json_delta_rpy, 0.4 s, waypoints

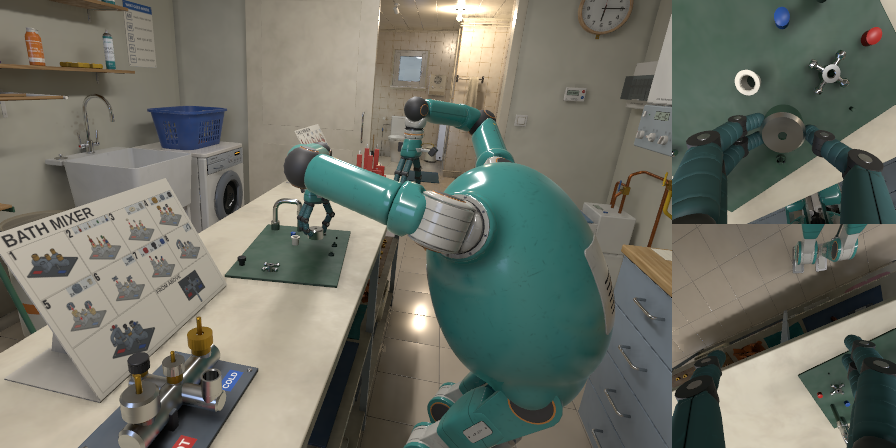R 345 -239 201, 0 -1 -100, 4 100 -1, 126, tips 0 -75 146, 12 74 147, -12 74 147. L 543 -18 65, 0 1 -100, -32 -95 -1, 41, tips 0 29 145, 12 -29 147, -12 -29 147. Base. Camera -151 974 501, 50 -80 -33, -84 -54 5

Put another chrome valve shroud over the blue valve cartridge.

{"right": {"position": {"x": 0.0, "y": 0.0, "z": -0.1}}, "left": {"position": {"x": -50.0, "y": 144.0, "z": 49.1}, "rotation": {"roll": 0.1, "pitch": 0.6, "yaw": 17.3}, "grip": 0.20, "thumb": {"thumb_x": 0.0, "thumb_y": -16.4, "thumb_z": -4.4}, "index": {"index_x": 0.0, "index_y": 12.5, "index_z": -2.8}, "middle": {"middle_x": 0.0, "middle_y": 12.1, "middle_z": -3.0}}, "base": {"forward": 0.0, "left": -0.1, "turn_left": 0.0}}
